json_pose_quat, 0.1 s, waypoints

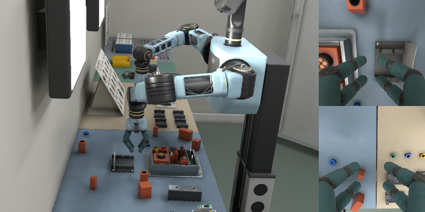R 379 -322 1051, 0 0 -100, 0 -100 0, 37, tips 19 -27 131, 19 27 131, -19 27 131, -19 -27 131. L 398 31 978, -3 1 -100, 100 0 -3, 16, tips 18 16 131, 19 -16 131, -19 -16 131, -19 16 131. Base. Camera 436 1490 1722, -8 -93 -36, -100 6 6
{"right": {"position": [0.379, -0.322, 1.051], "rotation": [0.000, 1.000, -0.002, -0.001], "gripper": 0.037, "thumb": [0.019, -0.027, 0.131], "index": [0.019, 0.027, 0.131], "middle": [-0.019, 0.027, 0.131], "ring": [-0.019, -0.027, 0.131]}, "left": {"position": [0.398, 0.031, 0.978], "rotation": [0.013, -0.707, -0.707, 0.009], "gripper": 0.016, "thumb": [0.018, 0.016, 0.131], "index": [0.019, -0.016, 0.131], "middle": [-0.019, -0.016, 0.131], "ring": [-0.019, 0.016, 0.131]}, "base": [0.000, 0.000, 0.000]}

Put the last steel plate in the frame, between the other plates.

{"right": {"gripper": 0.038, "middle": [-0.019, 0.026, 0.131], "ring": [-0.019, -0.028, 0.130]}, "left": {"position": [0.465, 0.040, 0.974], "rotation": [0.028, -0.707, -0.706, 0.022], "middle": [-0.019, -0.016, 0.132]}, "base": [-0.001, 0.000, 0.000]}
